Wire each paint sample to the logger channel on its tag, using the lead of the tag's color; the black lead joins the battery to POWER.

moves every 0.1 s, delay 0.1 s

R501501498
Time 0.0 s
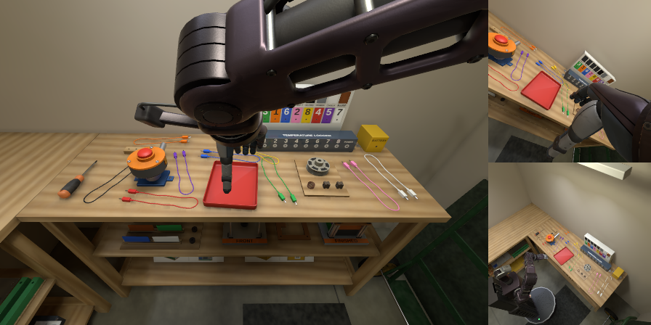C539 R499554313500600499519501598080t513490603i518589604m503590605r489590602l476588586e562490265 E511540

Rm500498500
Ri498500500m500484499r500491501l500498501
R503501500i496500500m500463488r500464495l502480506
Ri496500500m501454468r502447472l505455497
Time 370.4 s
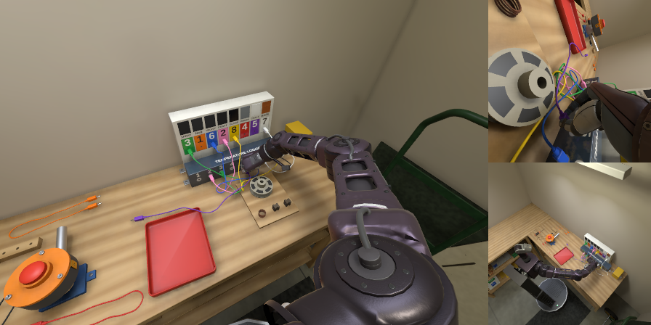C545 R507645383480589541410500456001t513529604i514549605m506538553r491536547l482535543e563575328 E463546

hold
hold
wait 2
R503504504
R503505505
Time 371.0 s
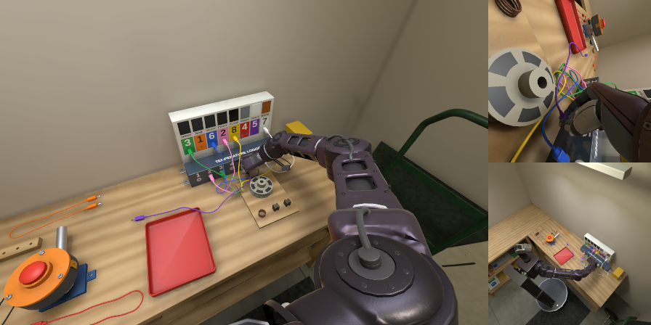C545 R507646383480589541410500456001t513529604i514549605m506538553r491536547l482535543e563575328 E463546

hold
hold
hold
hold
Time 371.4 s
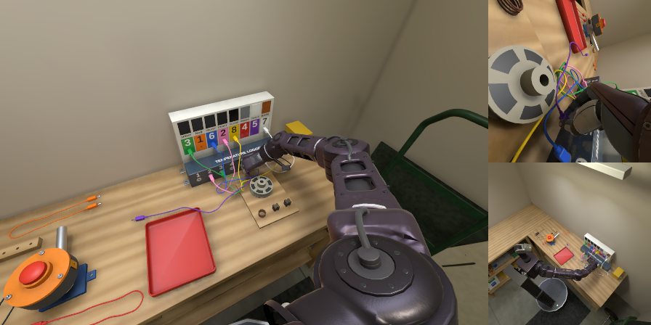C545 R507646384480589541410500456001t513529604i514549605m506538553r491536547l482535543e562576328 E463546

hold
R500500502
R499499502501501501500
R500499503
R500501504
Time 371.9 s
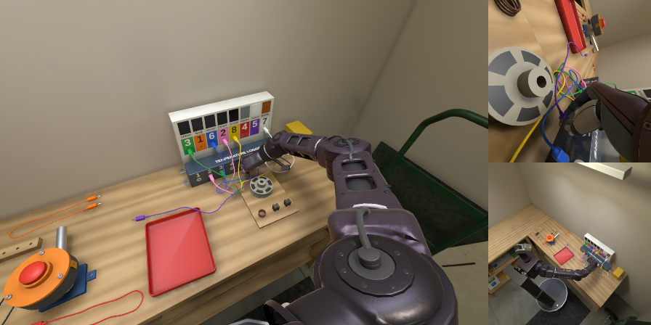C545 R507645383480589542410500456001t513529604i514549605m506538553r491536547l482535543e563575328 E463546

R500503506
R499504508
R498504508
R499504508
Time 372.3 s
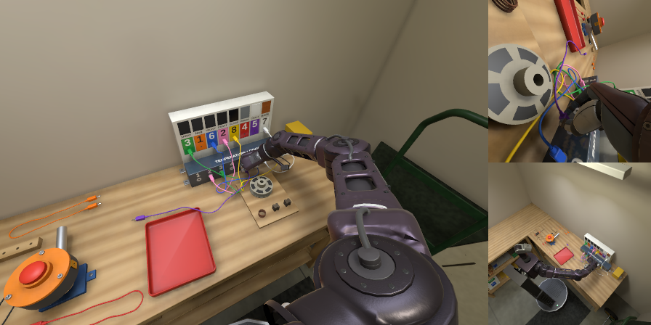C545 R506645384480588542410500456001t513529604i514549605m506538553r491536547l482535543e562576328 E463546

R500504507
R500504507
hold
R501504506
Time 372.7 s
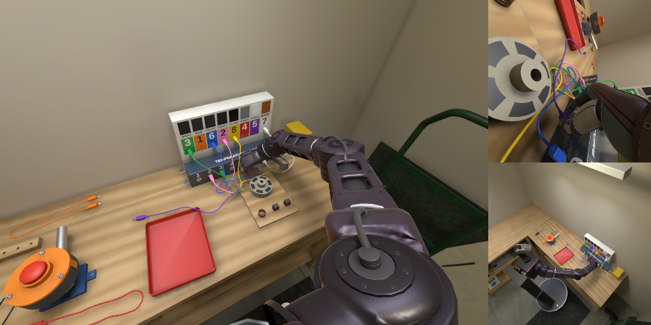C545 R505645386480588542410500456001t514529604i514549605m506538553r491536547l482535543e560577329 E463546

hold
hold
R500502509t502527487i505475487
R498500511t502532482i506470482
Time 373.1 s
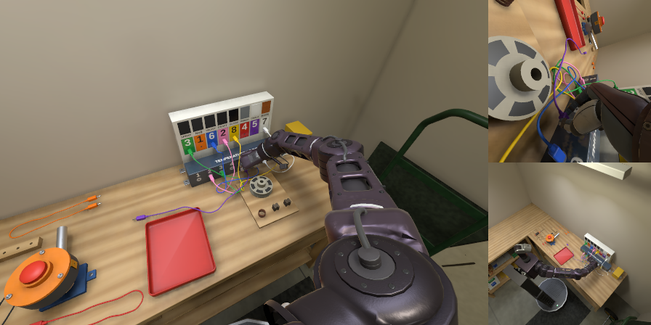C545 R505645386480588542410500456001t514529604i514549605m506538553r491536547l482535543e560577329 E463546

R497500513t503533482i507468481
R497503512
R498503511t502532482
Rt502533482i507467480
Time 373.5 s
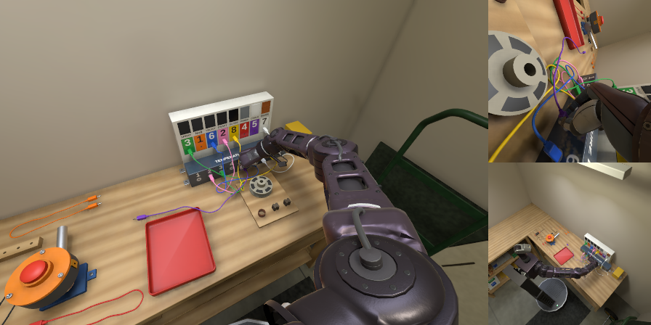C545 R504644388480589542410500456001t516530604i514549605m506538553r491536547l482535543e557577331 E463546

hold
hold
R500504507
R501504505
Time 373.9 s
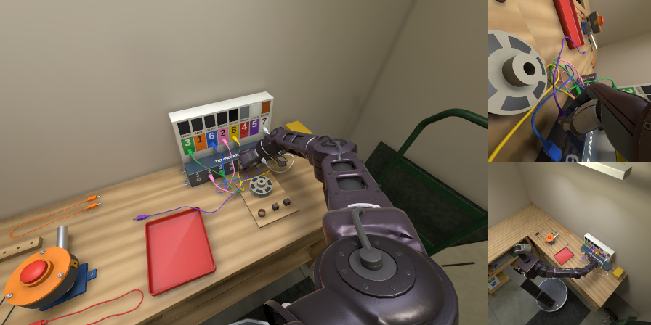C545 R504644388480589542410500456000t517530604i514549605m506538553r491536547l482535543e557577331 E463546

R502504504
R502504504
hold
hold
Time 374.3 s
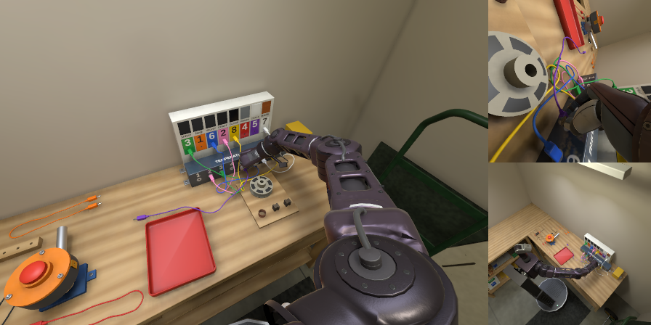C545 R505645387480588542410500456000t516531604i513549605m506538553r491536547l482535543e559577329 E463546

R501503504
R501503503t500525488i505474486m500500502r500500501l500500501
Rt498508497i501491496m500499503r500499503l500499503
R502503502t497495501i499503500m499499507r500498507l501498506
R503504500t497494500i499505500m499499505r500499505l500499504
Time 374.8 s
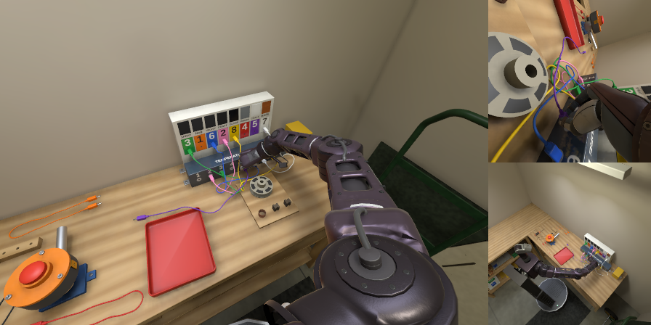C545 R505645386480588542410500456001t515530604i513550605m506537554r491535548l482534544e559577329 E463546

R505506498t498494500i500505500m500500503
R506507497i500503500m500500502r500500502l500500501
R506506496t500499500i500501500m500500502
Rt500501500m500500502r500500502l501500501
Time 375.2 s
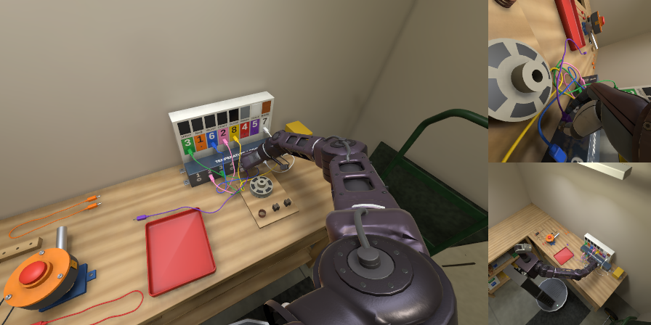C545 R506646385480588542410500457009t512523604i513555605m505537560r492534553l481533548e562577328 E463546

Rm500500502l501500501
R502503503r500500501
Rl500500501
hold
R501503503t500504500i500496500
hold
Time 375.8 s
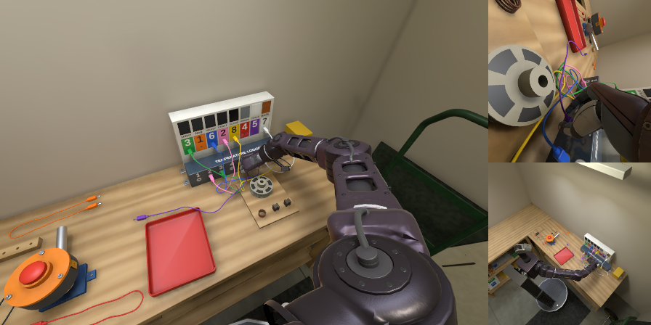C545 R507646383480588542410500456009t512524604i513555605m505536562r492534555l482533550e563577328 E463546

R501503502t500504500i500496500
R501503502t500504500i500496500
Ri500496500
R501503503t500504500i501495500
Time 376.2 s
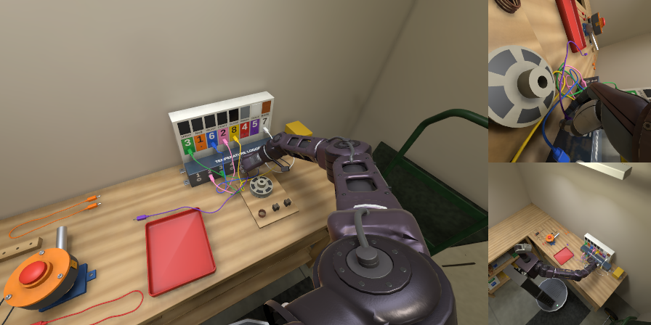C545 R507646383480588542410500457001t513529604i513550605m505536562r492534556l482533550e563576328 E463546

Rt500504500i501495500
Rt500501500
R500503506t501505498i501494498m500500499r500500499
R498502510t501511496i502489495m500500497r500500497l500500498
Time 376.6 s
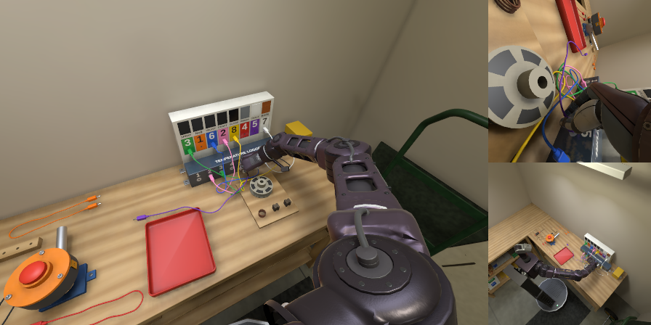C545 R506646383480588542410500456000t513531605i514547606m505536562r492534556l482533550e563577328 E463546

R496501513t501516494i502486493l501500498
R495501515t501518493i503482492m500500497
R495502515t500518493m500500497r500500498l501500498
Rr500500498
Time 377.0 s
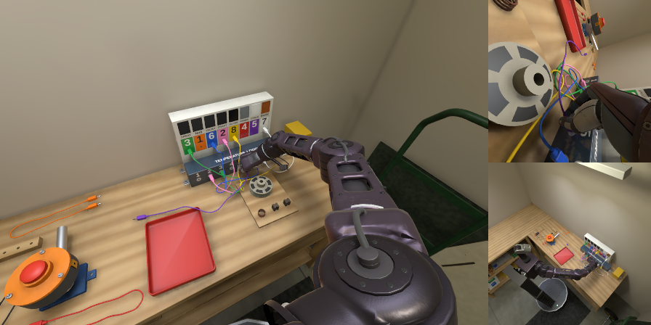C545 R505646385480589541410500456000t515532604i514544605m505537559r492534553l482533548e559578330 E463546

R497502515m500500497r500500498l500500498
hold
Rm500500498r500500498l500500498
Rm500500498r500500498
hold
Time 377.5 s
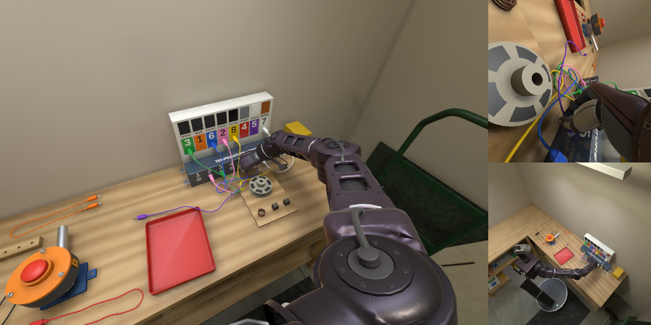C545 R505646386480589541411500455000t516531605i514543605m505537555r492534549l482533545e558578330 E463546

R497502516
R497503519m500501499r500501499l500501499
R496504521
R496504521
hold
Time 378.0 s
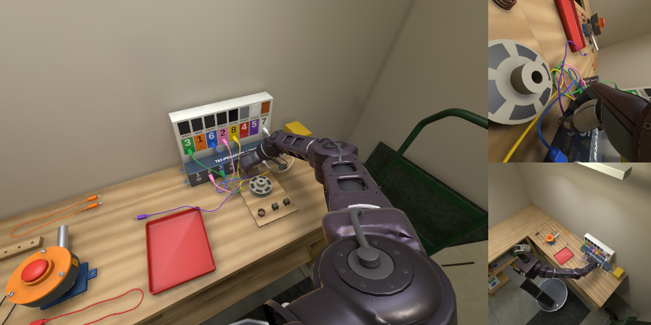C545 R504646387480589541411500455000t516531605i514543605m505538553r492534548l482534544e556579331 E463546

Rr500501499l500501499
hold
hold
R495501520
R493501523
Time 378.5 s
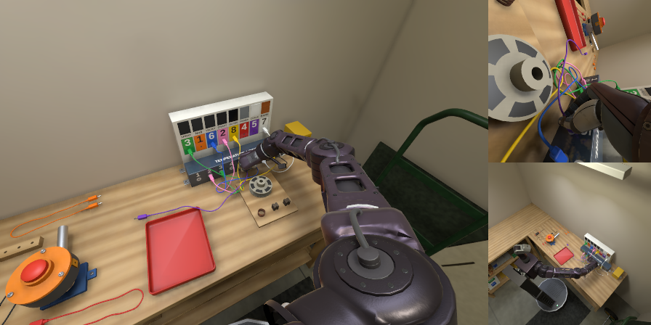C545 R504647387480589540411500455000t516531605i514542604m505538553r492535547l482535543e555579331 E463546

R493501524
R494501522
R497501515
R501502508
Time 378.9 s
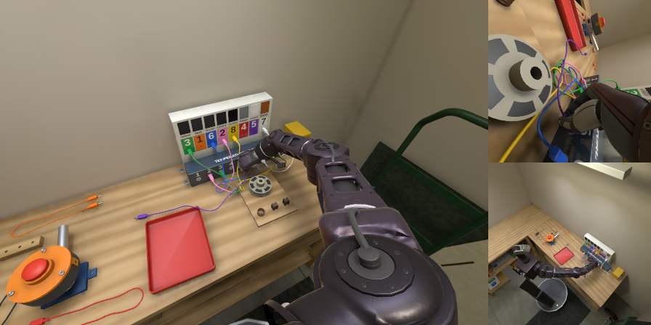C545 R504647388480589540411500455000t517531605i514542604m505538553r492535547l482535543e553580332 E463546

R502502505
R502502504
R501502504
hold
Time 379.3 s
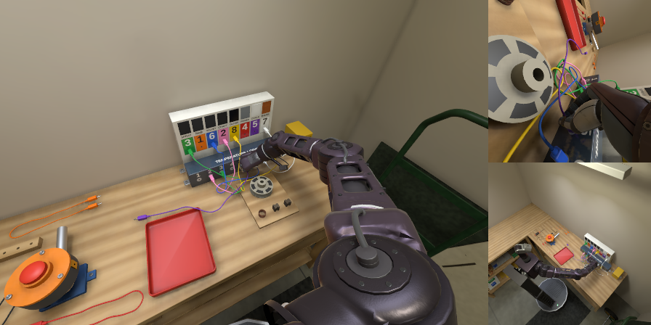C545 R505647385480589542410500456000t515531605i514543605m505538553r492535547l482535543e560578328 E463546

hold
Ri503485493r499501500
Rt499513495i502492496m500500502r499500501l500500501
Rt498501498i500504499m500497504r500499505l500499503
Rt498492500i498512501m500499508l501498506
Rt498490500i498513501m500500505r500499506l500499503
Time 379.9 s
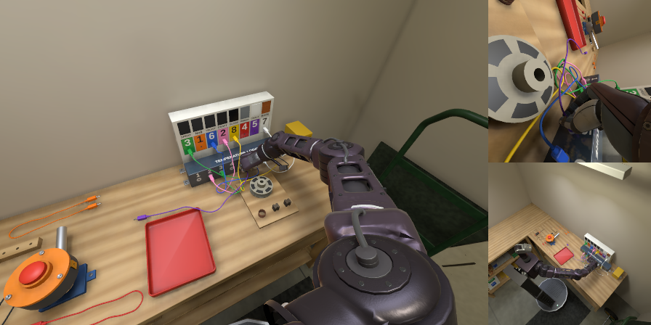C545 R505647385480588542410500456000t515532604i515544604m505537555r491535549l481535544e560578328 E463546

Rt497491501i498511501m500501503
Rt498495500i499504500m500500502l500500501
Rt500499500i499500500m500500502r500500501
Rt500501500i500499500r500500501
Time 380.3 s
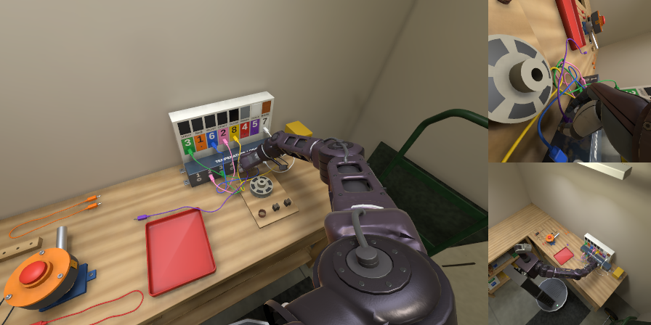C545 R505646385480588542410500456013t512521605i512557605m505536561r491534555l481534547e560578328 E463546

Rl500500501
R502501502t500501500
R504491498
R505480493499501499500l501500501
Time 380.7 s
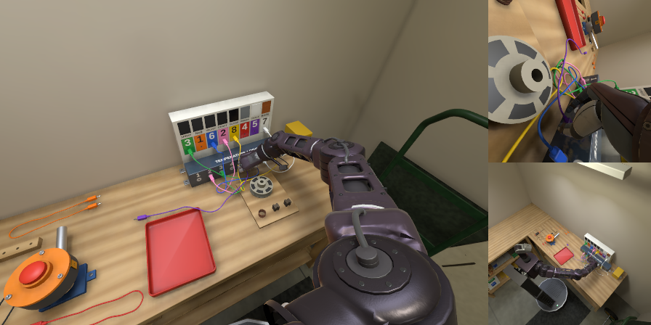C545 R505646385480588542410500456011t512522605i512557605m506536562r491534556l482533549e561578328 E463546

R499470489497505498500
R490465488494510498500
R479464488490515497500e507464505
R471467487487519497500l500499500e494465510
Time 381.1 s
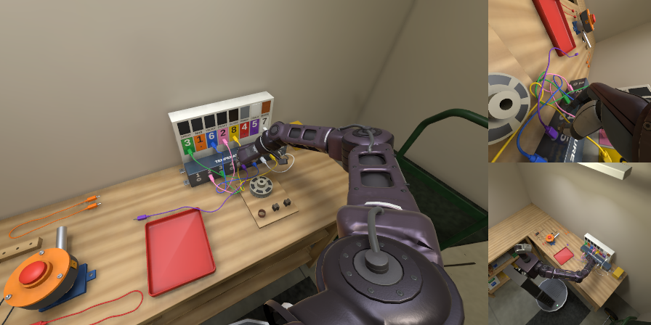C545 R503632380486591539406501466011t512522604i512557605m506536562r491534556l482533550e569568328 E463546

R466476486486522498500e487472510
R463486484486522499500e478479512
R461494483485522499500
R461499483485522500500
